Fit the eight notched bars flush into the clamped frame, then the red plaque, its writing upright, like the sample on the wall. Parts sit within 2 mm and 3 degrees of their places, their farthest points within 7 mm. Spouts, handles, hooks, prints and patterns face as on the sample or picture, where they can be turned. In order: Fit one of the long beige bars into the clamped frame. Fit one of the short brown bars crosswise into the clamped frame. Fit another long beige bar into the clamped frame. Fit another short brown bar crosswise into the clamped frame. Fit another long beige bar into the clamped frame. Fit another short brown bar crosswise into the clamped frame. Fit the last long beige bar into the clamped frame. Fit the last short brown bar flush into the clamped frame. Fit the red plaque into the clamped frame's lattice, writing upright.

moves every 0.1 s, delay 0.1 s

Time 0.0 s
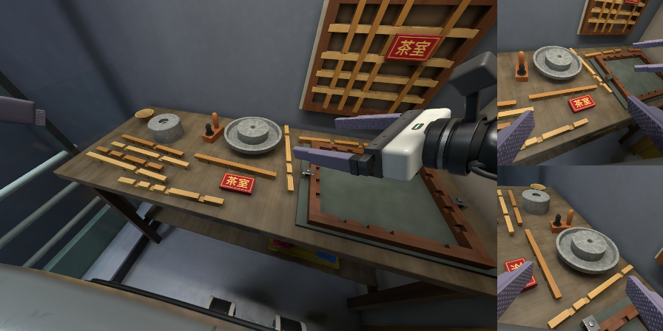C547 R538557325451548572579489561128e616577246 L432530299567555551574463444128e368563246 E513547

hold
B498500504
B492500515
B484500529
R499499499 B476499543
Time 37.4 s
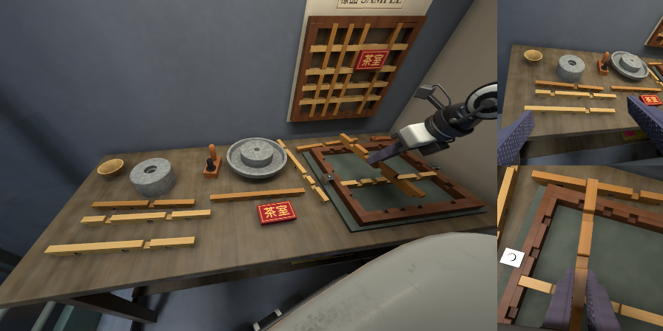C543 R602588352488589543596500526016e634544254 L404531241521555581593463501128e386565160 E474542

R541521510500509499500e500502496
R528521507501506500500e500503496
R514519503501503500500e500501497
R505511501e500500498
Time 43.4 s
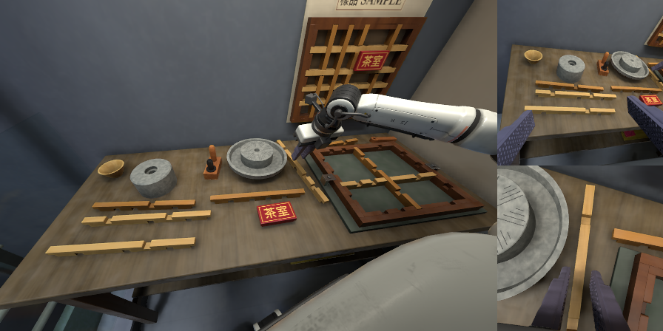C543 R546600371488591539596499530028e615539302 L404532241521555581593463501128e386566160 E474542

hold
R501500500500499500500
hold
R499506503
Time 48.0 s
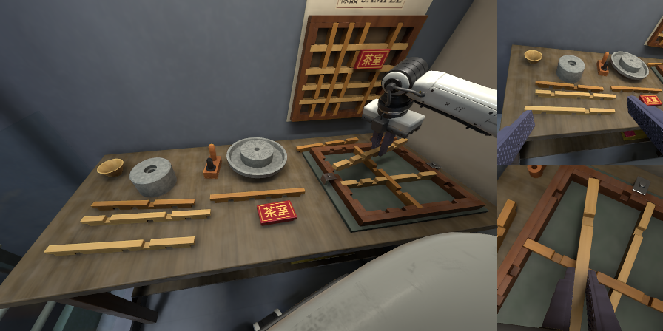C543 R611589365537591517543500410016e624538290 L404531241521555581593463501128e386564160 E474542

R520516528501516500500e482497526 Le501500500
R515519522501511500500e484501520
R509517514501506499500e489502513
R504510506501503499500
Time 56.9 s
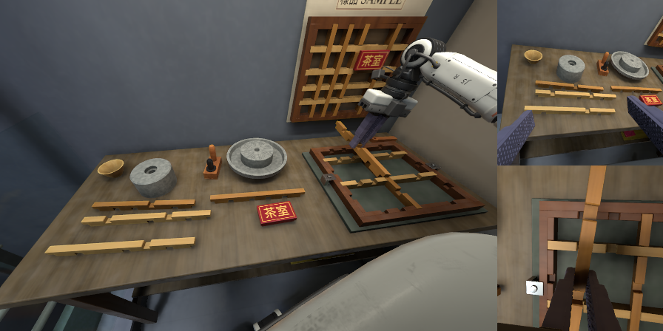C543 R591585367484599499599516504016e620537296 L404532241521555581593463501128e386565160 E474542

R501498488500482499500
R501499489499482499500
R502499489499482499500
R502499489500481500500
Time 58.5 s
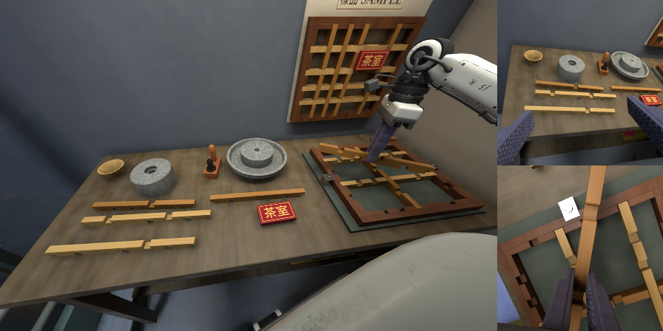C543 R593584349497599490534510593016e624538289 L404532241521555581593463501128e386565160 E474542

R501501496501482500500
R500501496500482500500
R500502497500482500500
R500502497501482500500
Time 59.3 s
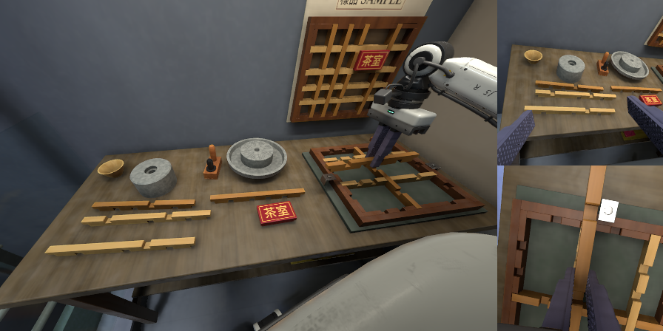C543 R594586346502600492478508597016e626538286 L404532241521555581593463501128e386565160 E474542

R499503499501482501500
R499503499501482501500
R499502500501482500500e502503499
R500503501501482500500
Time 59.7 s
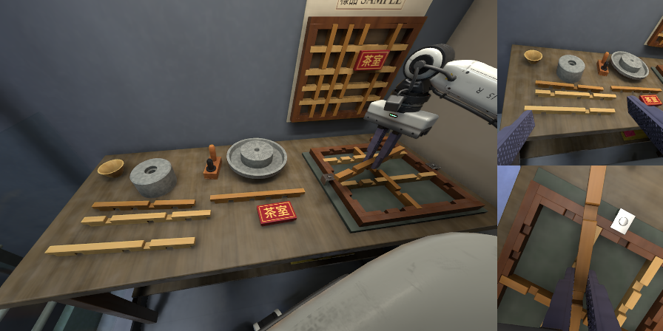C543 R593587345502600495452506587016e627538285 L404532241521555581593463501128e386565160 E474542

R499503501501482501500
R499503501501482501500
R499503501500481500500
R499504502500481500500
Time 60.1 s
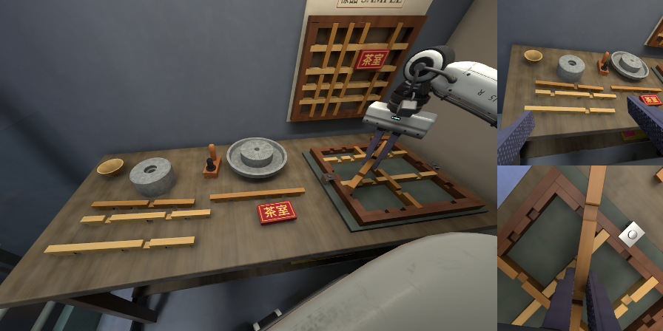C543 R593588346503600497429504570016e627538284 L404531241521555581593463501128e385564160 E474542

R499504503501482501500
R499504503501482501500
R499505503500482501500
R498505504500482501500
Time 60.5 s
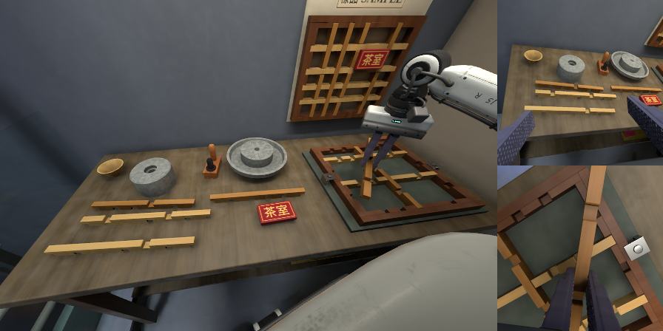C543 R593589347503600498412503547016e627538284 L404531241521555581593463501128e385564160 E474542

R498506504501482501500
R499506504501481501500
R499507504500481501500
R498508505500482501500
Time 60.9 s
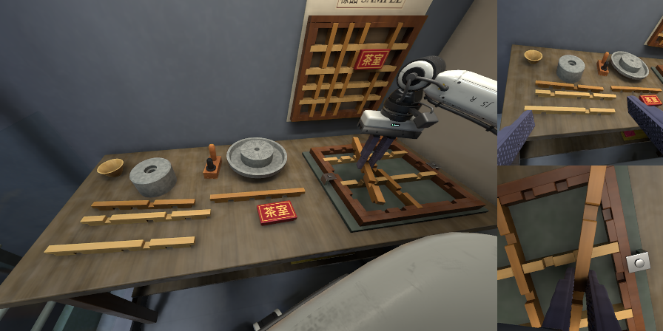C543 R592592348501600500402501520016e627538284 L404531241521555581593463501128e386564160 E474542

R498510506500483501500
R498511505500484501500
R498513504500487501500
R499513503500491500500
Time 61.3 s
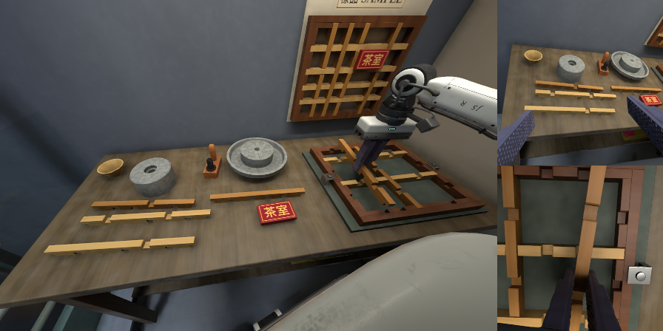C543 R591596351500600499400500494016e626538285 L404531241521555581593463501128e386564160 E474542

R500508502
R500503500
hold
hold
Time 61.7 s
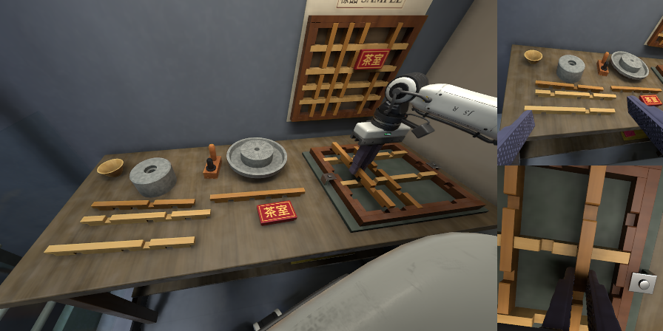C543 R591600351500600499401500486016e626538286 L404531241521555581593463501128e386564160 E474542

R500500500500500501500
R500501499
R500504499
R500507499
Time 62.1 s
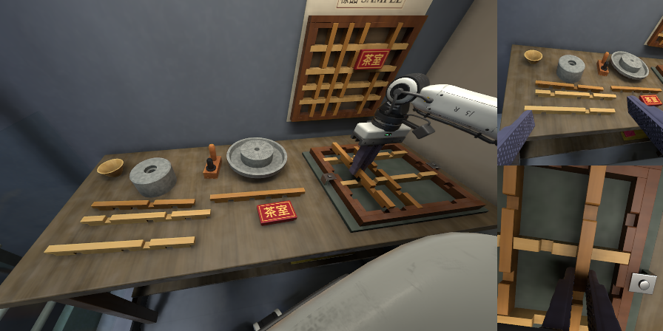C543 R591601351499600499401499486016e626538285 L404531241521555581593463501128e386564160 E474542

R500508500
R500508500
R500509500
R500509500
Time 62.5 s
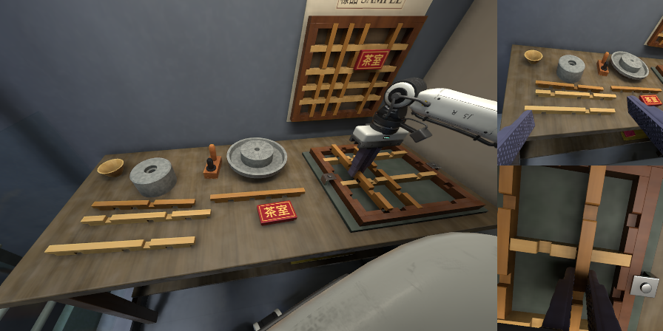C543 R591603351499600499401499486016e627538285 L404531241521555581593462501128e386565160 E474542

R500507500
R500507500
R501509499499500500500
R501511499
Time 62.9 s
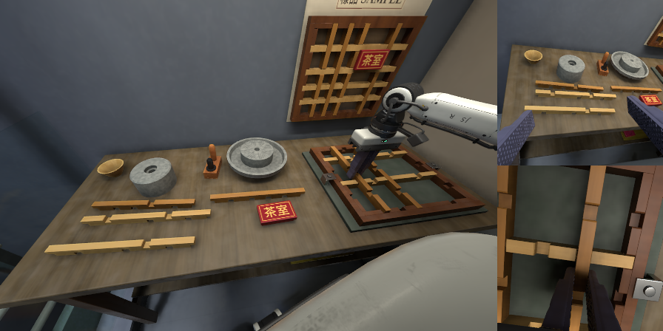C543 R591605352499600500401499486016e627538285 L404531241521555581593463501128e386565160 E474542

R501515499
R501517499
hold
hold
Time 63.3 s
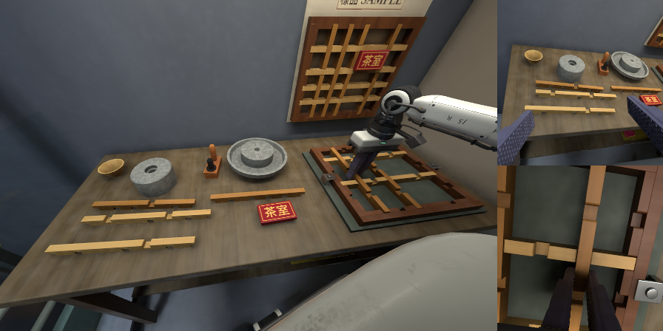C542 R591608352499600500401499485017e627538285 L404531241521555581593462501128e386565160 E474542

hold
R500503499
R500501499499500500517
hold
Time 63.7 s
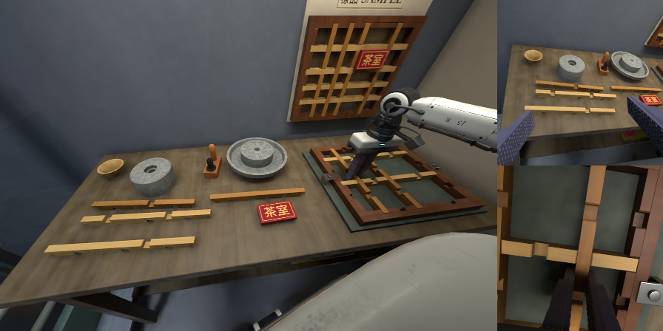C543 R591608351499600500401499485016e627538285 L404531241521555581593463501128e386564160 E474542

hold
hold
hold
R500499500
R500497500
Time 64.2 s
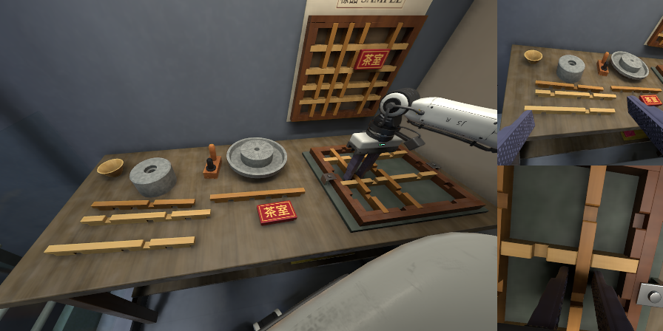C543 R591608351499600499401499485033e626538285 L404531241521555581593463501128e385564160 E474542

R499487500
R495476499500501500500
R483469496500505500500
R470469493500509500507
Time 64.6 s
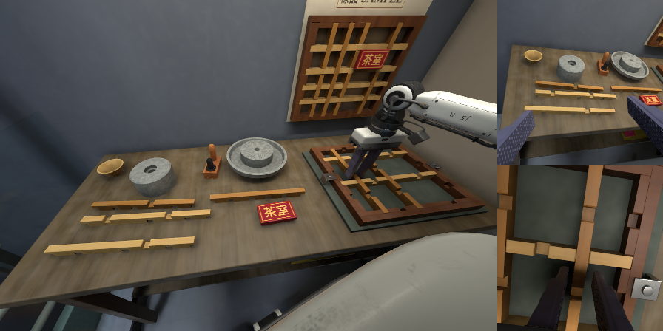C543 R590603351499600499401499486033e626538285 L404531241521555581593463501128e385564160 E474542

R460474491500512500500
R455480490500514500500
R452485489500515500500
R451489488499515500500
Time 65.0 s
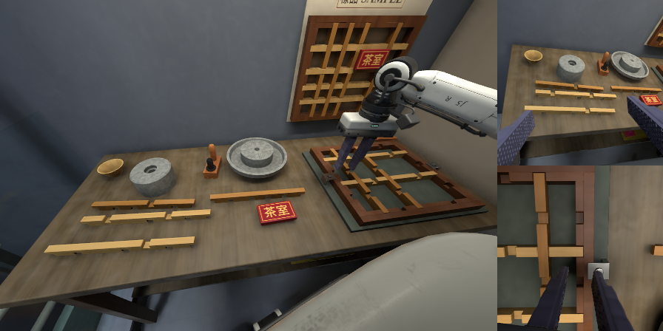C543 R574591347499600500400499503038e623539292 L404531241521555581593463501128e385564160 E474542

R451492488499515500500
R450493489500516500500e478500528
R450495488500516501500e475498528
R450497488500515501500e471499529
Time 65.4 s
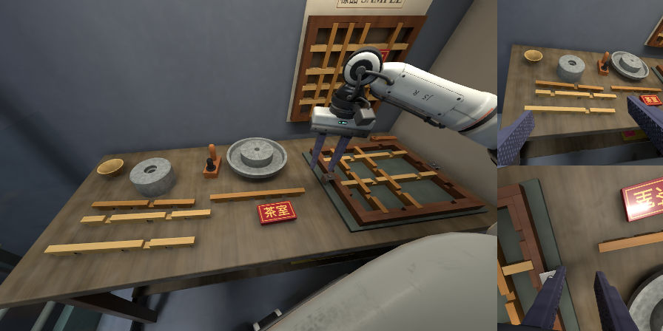C543 R552587342500600500404500526040e614540304 L404531241521555581593463501128e386565160 E474542

R450498488499515500500e467501529
R449498488500516500500e464500528
R450499488500516501500e462499525
R450500488500516501500e461497522
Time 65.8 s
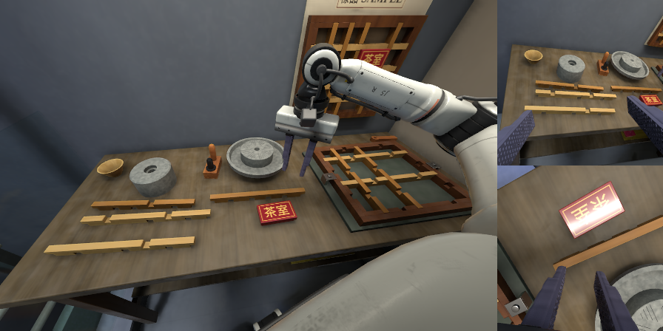C543 R529585336500600500412500548040e599539316 L404531241521555581593463502128e385564160 E474542

R449501488500516501500e460490518
R449502488500515501500e458489516
R450502488500515500500e454494514
R450502489500516500500e453496511
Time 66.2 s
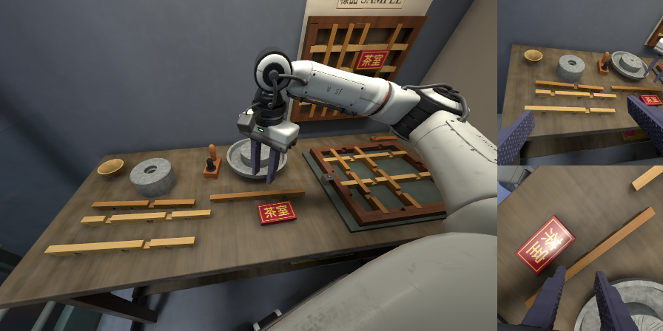C543 R507586331500600501426500567040e580536325 L404531241521555581593463502128e386565160 E474542

R450503489500516501500e454496507
R450504488500515501500
R450505488500515501500
R450506488500515501500
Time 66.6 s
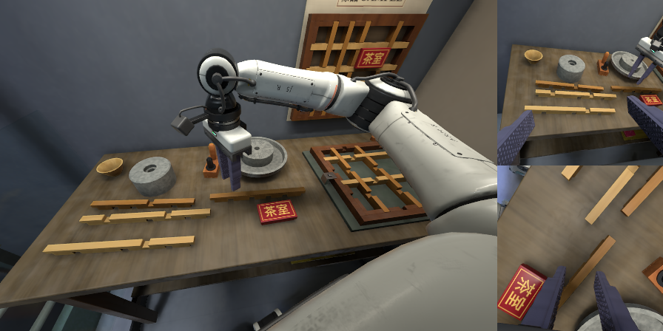C543 R485586325501600500444500583040e558533328 L404530241521555581593463502128e385563160 E474542

R451507488500515501500
R450508489500515501500
R450509489501515501500
R451511488501515500500
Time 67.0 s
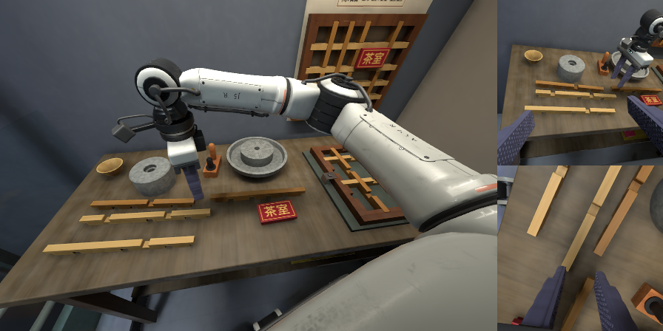C543 R463589320500600500465501594040e537533326 L404530241521555581593463502128e385563160 E474542

R453513489500514500500
R456516490500513501500
R466518492500510501500
R477517495501507501500
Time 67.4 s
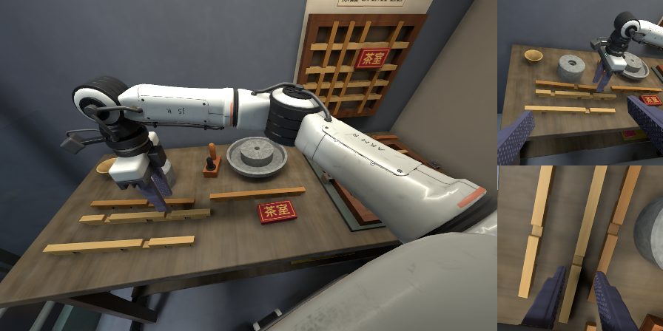C543 R442595315501600499486501599040e516535317 L404530241521555581593463502128e385563160 E474542

R488511499
hold
R500500501500500501500
hold
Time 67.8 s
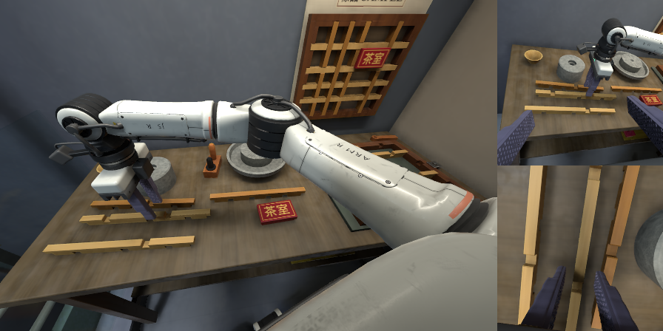C543 R436600314501600500493500600040e510537313 L404530241521555581593463501128e385563160 E474542

R500502500
R500512499
R500522499
R500524500500500501500
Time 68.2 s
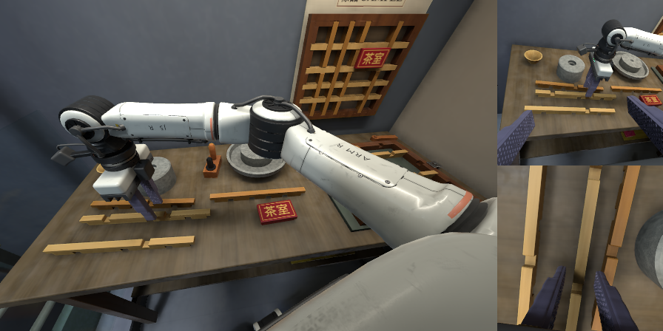C543 R436602313500600500493500600040e511538314 L404530241521555581593463501128e385564160 E474542

R500520500
R501511500
hold
hold
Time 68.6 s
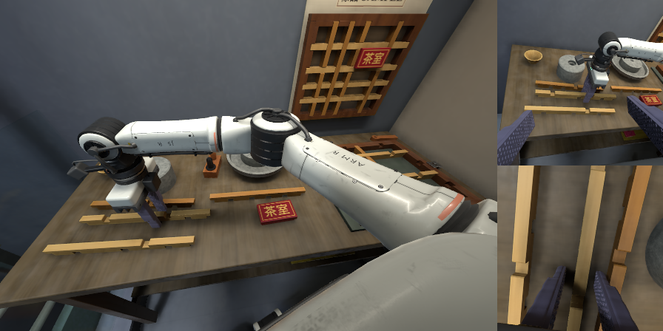C543 R436610313499600500493500600040e511542314 L404530241521555581593463501128e385564160 E474542

R500500500500500500460
hold
hold
hold
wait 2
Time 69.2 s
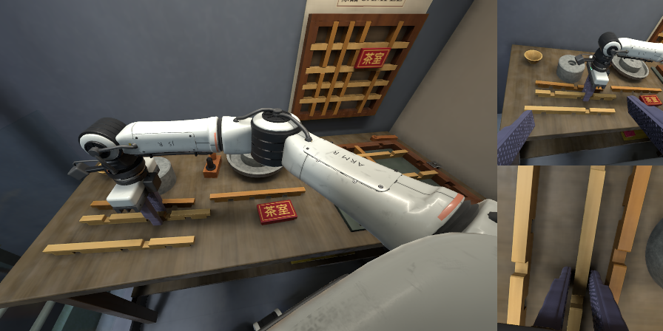C543 R436610313499600500493500600016e512542314 L404530241521555581593463501128e385564160 E474542

hold
hold
R500487500
R501473500500501500500
R509462501500505500500
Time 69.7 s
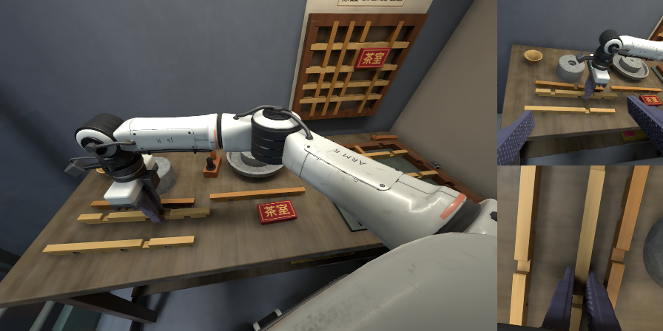C543 R436606313499600500493500600016e512541314 L404530241521555581593463501128e385564160 E474542

R518458502500509500500
R527462503500513500500
R534469503499516500500
R537477504499518499500
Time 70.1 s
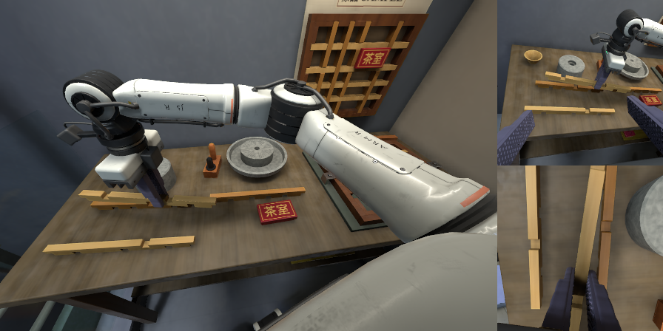C543 R445590314499600501509499600016e518533318 L404530241521555581593463501128e385564160 E474542

R537483504499518499500
R537487503499518499500
R537489504500518500500
R537491504500518500500
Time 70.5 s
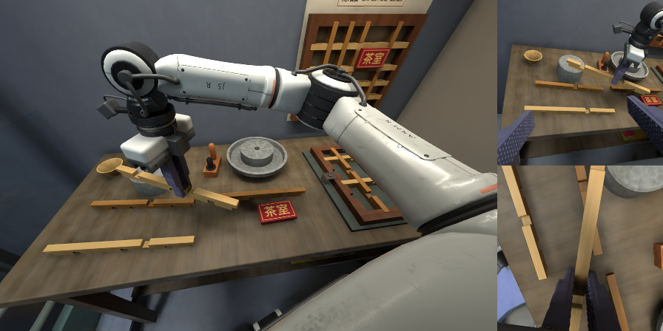C543 R461582316499600500536500593016e533529324 L404530241521555581593462501128e385564160 E474542

R537493504499518499500
R537494504499518499500
R537495504500518499500e535488502
R537496504500518499500e539485500
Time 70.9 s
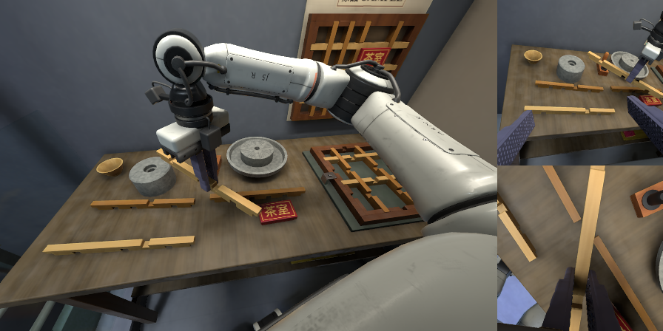C543 R478580318499600501561500580016e549529327 L404530241521555581593462501128e385564160 E474542

R536496504500518500500e537491498
R536498503499518500500e536499497
R537498504500518499500e536499495
R537498504500518499500
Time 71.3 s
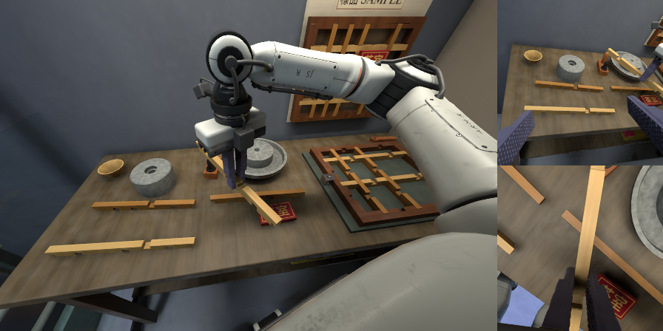C543 R494580320499600501580500560016e566526327 L404532241521555581593462501128e386565160 E474542

R537499504500518499500
R536499504500518500500
R537500504500518500500
R537500504500518499500
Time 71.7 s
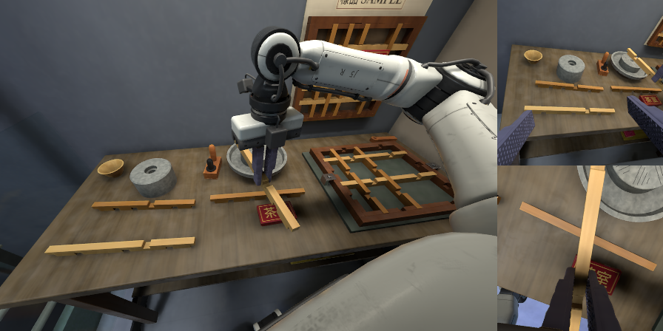C543 R510579322499600501594500535016e582527323 L404532241521555581593462501128e386565160 E474542

R537501504499518499500
R536501504499518500500
R537502504500518500500
R537502504500518499500
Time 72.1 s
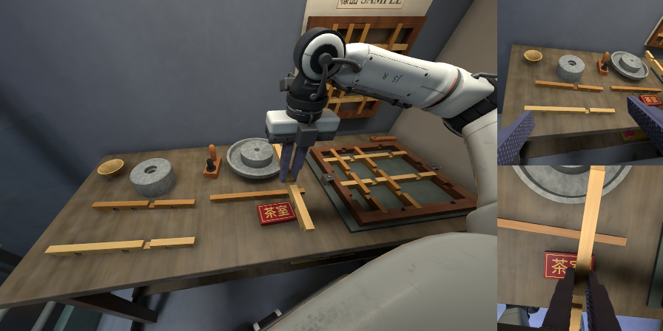C543 R527580324499600500600501507016e598530316 L404532241521555581593463501128e386565160 E474542

R537502504500518499500
R536503504500518499500
R537504504500518499500
R537504504500518499500
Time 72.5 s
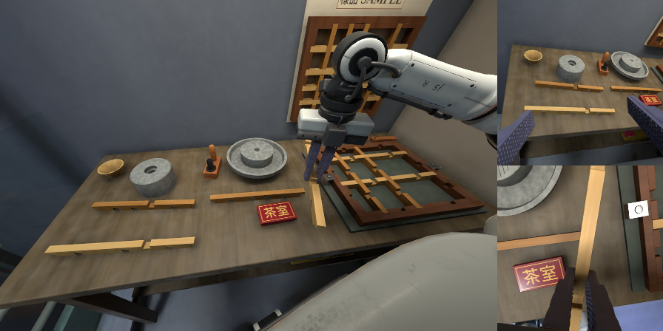C543 R543581325500600500598500479016e611533306 L404532241521555581593463501128e386565160 E474542

R537504504501518500500
R536504504501518500500
R536505503500518499500
R537506504500518499500
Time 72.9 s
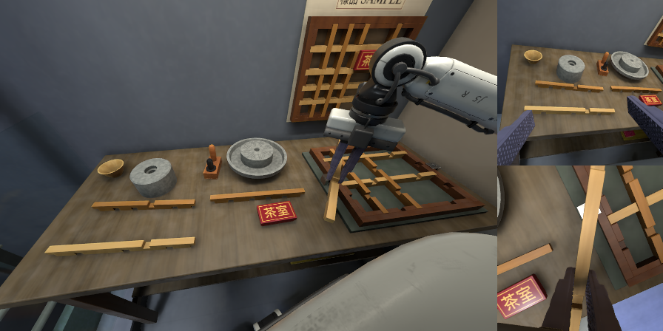C543 R559583327500600501588500453016e622536293 L404532241521555581593463501128e386565160 E474542

R537506504500518500500
R537506504500518500500
R537506504500518499500
R537507504500518499500
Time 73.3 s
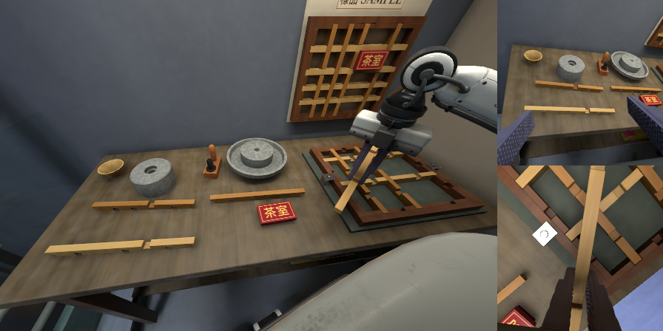C543 R576586329500600500572500430016e628539281 L404532241521555581593463501128e386565160 E474542

R537508504500518499500
R536509504500518500500e505506479
R536510504501518500500e505505480
R537511504501518499500e503505483
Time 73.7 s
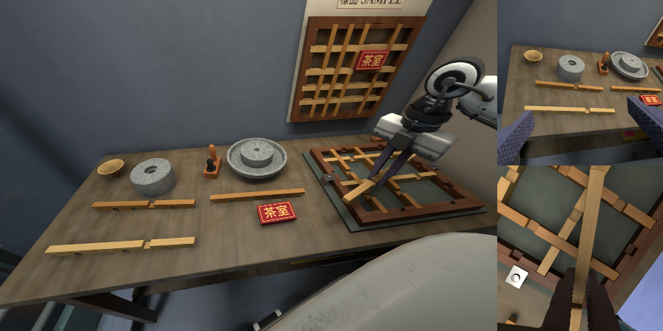C543 R592590331500600500549500413016e632541271 L404532241521555581593463501128e386565160 E474542

R537512504500518499500e503503485
R535514504500517499500
R532516503500515499500
R524517503501512499500
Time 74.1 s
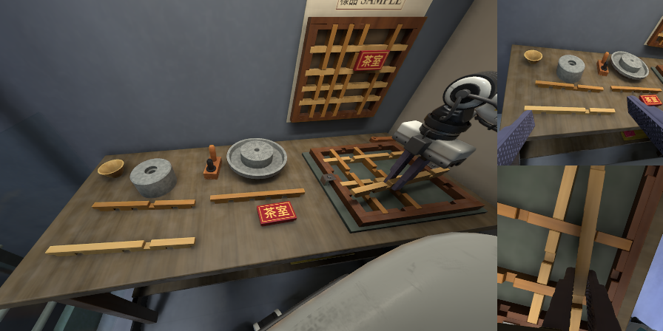C543 R608596332501600500525500403016e633542264 L404532241521555581593463501128e386565160 E474542

R515516502500508500500
R507509500
R502502500
R500500500501500499500
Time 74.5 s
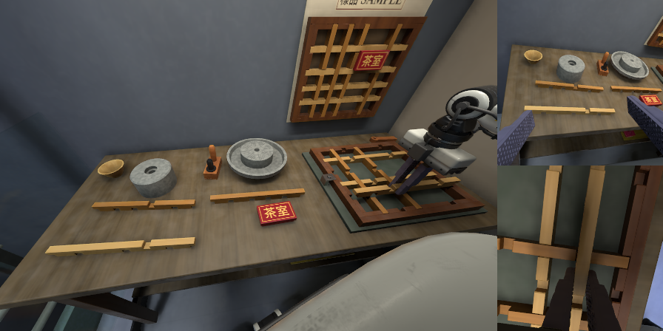C543 R614602333500600500515500401016e634542261 L404532241521555581593463501128e386565160 E474542

hold
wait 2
R499500500
R499503500
R499507500
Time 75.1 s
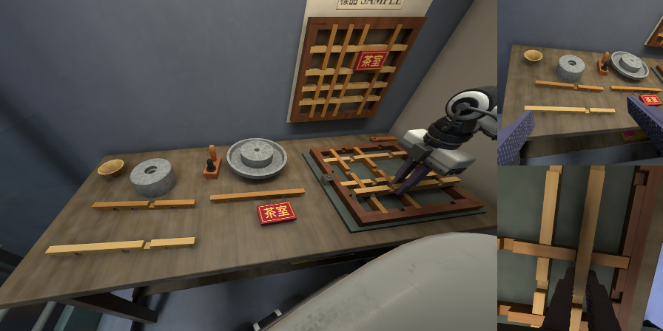C543 R614602333501600500515500401016e634542261 L404532241521555581593463501128e386565160 E474542

R500508500
R500507500
R500508500
R501509500
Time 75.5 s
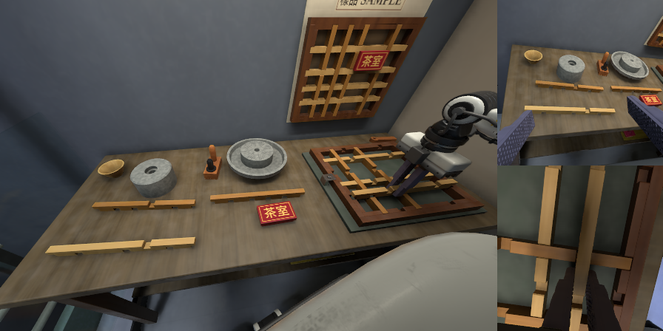C543 R614604333500600500515500401016e634542261 L404532241521555581593463501128e386565160 E474542

R501510500
R501511500
R501512500
R501513500
